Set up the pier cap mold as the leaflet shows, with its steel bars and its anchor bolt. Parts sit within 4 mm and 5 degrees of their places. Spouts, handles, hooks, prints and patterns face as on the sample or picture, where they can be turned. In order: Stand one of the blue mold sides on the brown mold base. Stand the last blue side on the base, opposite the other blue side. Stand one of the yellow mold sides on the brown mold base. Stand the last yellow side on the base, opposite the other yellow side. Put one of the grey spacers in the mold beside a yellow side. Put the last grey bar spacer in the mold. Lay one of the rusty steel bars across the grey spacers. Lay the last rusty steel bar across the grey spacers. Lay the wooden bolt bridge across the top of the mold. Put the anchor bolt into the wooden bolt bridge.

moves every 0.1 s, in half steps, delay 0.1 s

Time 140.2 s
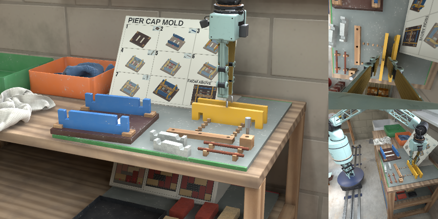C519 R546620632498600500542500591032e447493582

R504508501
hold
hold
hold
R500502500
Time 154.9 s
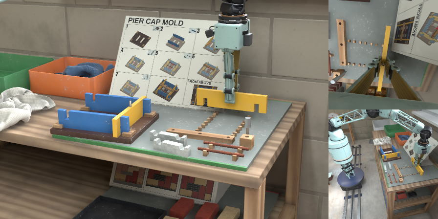C519 R551627643501600500543499590013e451510589

R421430498499522502500
R409448497499532502500
R401468494499536504500
R399476496498538506500
R401486496498538506500
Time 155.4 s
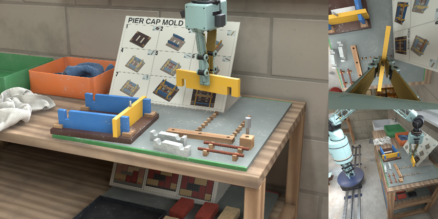C519 R529613642502600501564498577013e437479588

R401490496498538506500
R399494496499538504500
R398496497499538504500
R398496497499538504500
R400496498498536506500
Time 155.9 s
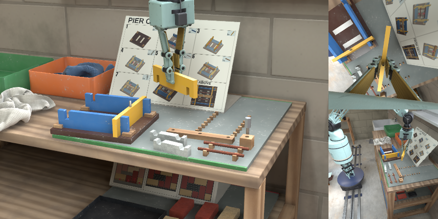C519 R502611642502600501587497550013e422460587

R399496496498538506500
R399498496498538506500
R398496497499538504500
R398496497499538504500
R398496497499538504500
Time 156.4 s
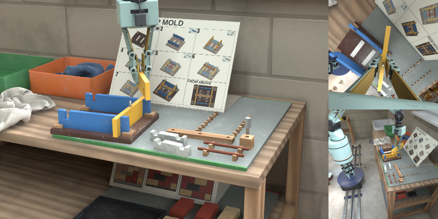C519 R476610641502600501598498517013e407446587

R401498496499536504500
R401500496499536504500
R399502496499538504500
R398506497499538504500
R402512499501534504500
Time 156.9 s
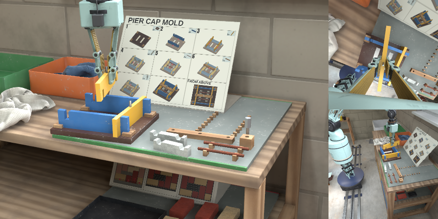C519 R449610640502600500598498483013e393436588

R413520498501526504500
R427526498498518506500
R453530498498510506500
R475530500
R490520499
